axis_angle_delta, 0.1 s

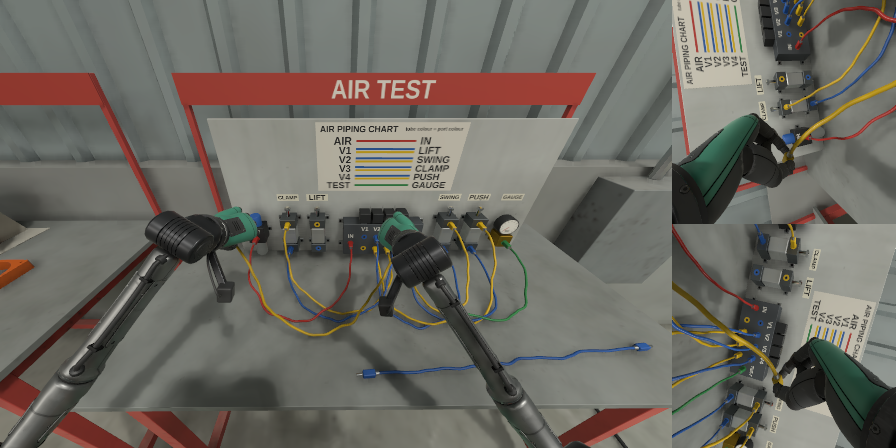R 540 -172 1070, 57 -64 -50, 76 64 5, 2, tips 16 35 124, 16 58 125, 6 45 63, -11 42 56, -22 42 51. L 542 242 1070, 53 54 -65, -71 70 0, 2, tips 15 -34 124, 16 -57 125, 6 -45 63, -11 -43 56, -22 -42 51. Base. Head 0 30. Camera 116 0 1395, 84 0 -54, 0 -100 0

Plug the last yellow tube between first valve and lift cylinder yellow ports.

right position: 2.2 1.9 0.6; rotation: 0.10 -0.05 0.99 9.6; gripper: 0.1; thumb: 0.2 1.8 -0.7; index: 0.4 -1.9 -0.8; middle: 0.0 0.0 0.0; ring: 0.0 0.0 0.0; little: 0.0 0.0 0.0
left position: 2.1 -5.1 0.8; rotation: -0.06 -0.06 -1.00 8.0; gripper: 0.0; thumb: 0.2 -1.9 -0.7; index: 0.3 1.9 -0.8; middle: 0.0 0.0 0.0; ring: 0.0 0.0 0.0; little: 0.0 0.0 0.0
head: 0.2 -0.1
